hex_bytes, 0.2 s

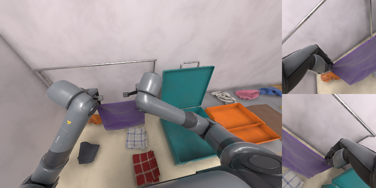R -4 395 361, 0 100 4, -18 -4 98, 0, tips 15 40 124, 24 52 125, 6 52 126, -13 48 121. L -233 395 318, -1 100 4, 18 4 -98, 0, tips 16 -39 125, 24 -52 125, 6 -51 125, -13 -48 121. Base. Head -10 45. Camera 682, 0 71 71, 100 0 0

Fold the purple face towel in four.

7F583386A7F27F67FDFFF8008008008008008008008008008008008008027D086D81D80A802FFF800800800800800800800800800800800800800800800800800
